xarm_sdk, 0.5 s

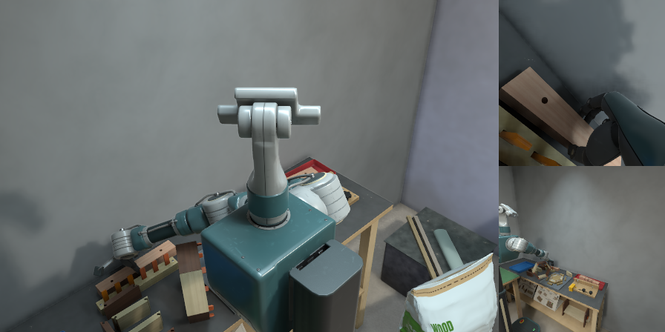R 647 62 37, -7 -28 -96, 100 0 -7, 39, tips 15 20 124, 24 74 125, 6 74 125, -10 40 62, -21 40 56. Base. Camera -422 438 1186, 62 -52 -59, -67 -74 -5
arm.set_servo_cartesian([646.8, 62.2, 37.0, -175.5, 16.1, 91.1])
arm.set_gripper_position(343)
arm.move_thumb(15.4, 20.0, 124.3)
arm.move_index(24.2, 73.7, 125.4)
arm.move_middle(6.1, 73.7, 124.8)
arm.move_ring(-9.7, 40.1, 62.0)
arm.move_little(-21.0, 39.7, 56.2)
base.move(0.0, 0.0, 0.0)

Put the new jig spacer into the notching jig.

arm.set_servo_cartesian([646.9, 62.3, 57.3, -175.5, 16.1, 91.1])
arm.set_gripper_position(214)
arm.move_thumb(19.2, 61.7, 107.3)
arm.move_index(21.8, 50.8, 119.4)
arm.move_middle(5.2, 52.4, 116.9)
arm.move_ring(-9.6, 40.6, 57.8)
arm.move_little(-20.8, 39.9, 52.5)
base.move(0.0, 0.1, 0.0)
